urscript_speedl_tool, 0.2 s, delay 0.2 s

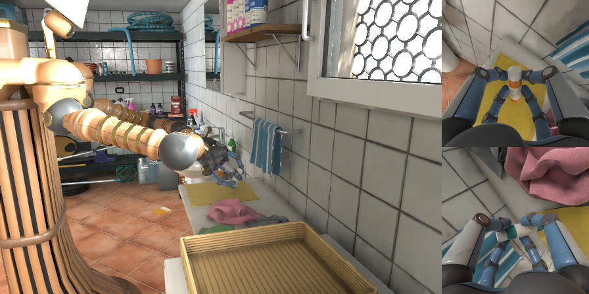R 63 469 1295, 74 67 10, -31 20 93, 34, tips 0 -25 177, 29 -1 177, -2 28 178, -27 0 177. L 1 475 1518, 70 67 25, 69 -72 -4, 35, tips 0 27 177, 27 -3 177, 3 -28 177, -27 2 178. Base. Camera 611, 0 25 97, 100 1 0

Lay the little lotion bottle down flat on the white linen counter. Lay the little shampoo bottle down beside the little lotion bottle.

speedl(in_tool([0.023, 0.048, -0.036, -0.03, 0.41, 0.43]), a=5) # right
rq_move(231) # right
set_thumb([0.000, 0.000, 0.000]) # right
set_index([0.000, 0.000, 0.000]) # right
set_middle([0.000, 0.000, 0.000]) # right
set_ring([0.000, 0.000, 0.000]) # right
speedl(in_tool([0.041, -0.027, -0.023, 0.39, -0.02, -0.41]), a=5) # left
rq_move(228) # left
set_thumb([0.000, 0.000, 0.000]) # left
set_index([0.000, 0.000, 0.000]) # left
set_middle([0.000, 0.000, 0.000]) # left
set_ring([0.000, 0.000, 0.000]) # left
set_base([0.000, 0.000, 0.00])
